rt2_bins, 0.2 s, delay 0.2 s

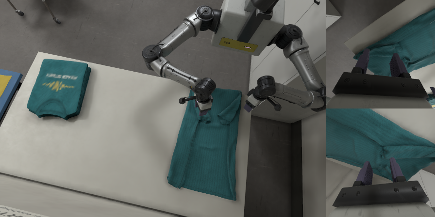R 537 -139 163, 19 13 -97, -84 -49 -23, 45. L 445 117 155, 16 6 -99, 78 -62 9, 53. Base. Camera 929 -274 1138, -33 -5 -94, -24 97 3

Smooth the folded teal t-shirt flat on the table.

0 133 146 121 129 129 154 146 120 125 121 136 135 102 112 128 128 128
